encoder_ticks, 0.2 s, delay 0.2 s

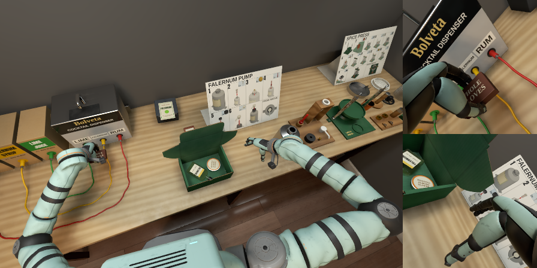R joints 65 106 -74 116 114 -39 2, 432 -381 1023, 0 0 -100, 87 49 0, 81, tips 13 -11 103, 18 89 104, 3 89 105. L joints 37 51 -15 109 73 -109 76, 528 305 1008, 1 0 -100, -99 -14 -1, 39, tips 13 -13 104, 18 -64 105, 3 -65 105. Torso joints 288. Base. Camera 114 -46 1797, 49 -13 -86, -18 -98 5
2786,3253,1204,3366,3346,1605,2074,81,13,-11,103,18,89,104,3,89,105,2467,2631,1876,3292,2884,803,2917,39,13,-13,104,18,-64,105,3,-65,105,288,0,0,2048

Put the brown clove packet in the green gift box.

2786,3255,1204,3371,3336,1607,2084,81,13,-11,104,18,88,104,3,90,105,2518,2588,1828,3311,2893,733,2998,24,14,-36,99,17,-50,102,3,-57,103,288,0,0,2048
